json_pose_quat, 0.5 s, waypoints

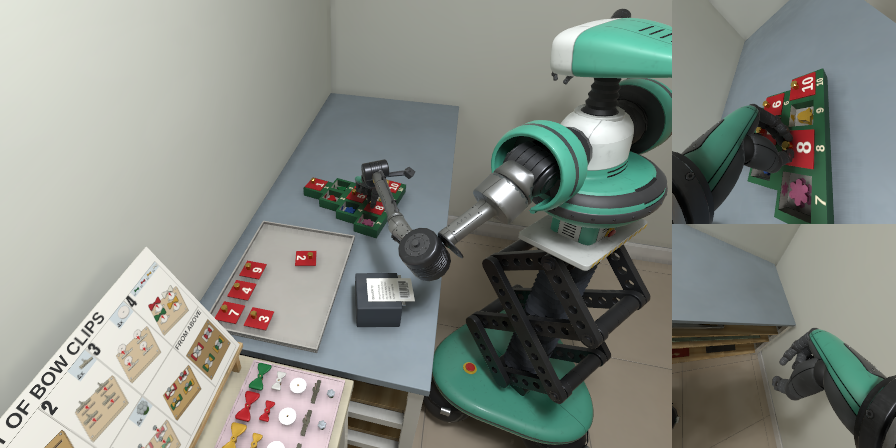R 364 -385 344, 0 0 -100, 100 -1 0, 10, tips 15 29 124, 15 65 126, 6 44 74, -10 40 66, -22 39 59. L 493 284 54, 2 -1 -100, -85 53 -2, 10, tips 14 -35 124, 23 -60 125, 7 -60 125, -10 -42 60, -22 -40 54. Base. Camera -377 1042 928, 63 -44 -64, -58 -81 0
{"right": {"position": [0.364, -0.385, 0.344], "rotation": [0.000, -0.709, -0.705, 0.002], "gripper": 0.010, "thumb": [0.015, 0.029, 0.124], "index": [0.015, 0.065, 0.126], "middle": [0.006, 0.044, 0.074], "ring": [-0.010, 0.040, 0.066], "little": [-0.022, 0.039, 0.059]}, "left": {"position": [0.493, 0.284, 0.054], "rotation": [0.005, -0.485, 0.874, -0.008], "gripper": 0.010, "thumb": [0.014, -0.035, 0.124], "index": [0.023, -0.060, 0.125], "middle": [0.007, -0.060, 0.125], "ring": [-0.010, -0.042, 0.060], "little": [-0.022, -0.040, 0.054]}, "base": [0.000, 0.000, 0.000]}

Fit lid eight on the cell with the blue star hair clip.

{"right": {"position": [0.363, -0.386, 0.344], "rotation": [0.003, -0.710, -0.705, -0.001], "gripper": 0.012, "little": [-0.021, 0.040, 0.059]}, "left": {"position": [0.489, 0.284, 0.037], "gripper": 0.000, "thumb": [0.014, -0.038, 0.123], "index": [0.023, -0.057, 0.124], "middle": [0.006, -0.057, 0.123], "ring": [-0.010, -0.042, 0.059], "little": [-0.022, -0.040, 0.055]}, "base": [0.000, 0.001, 0.000]}
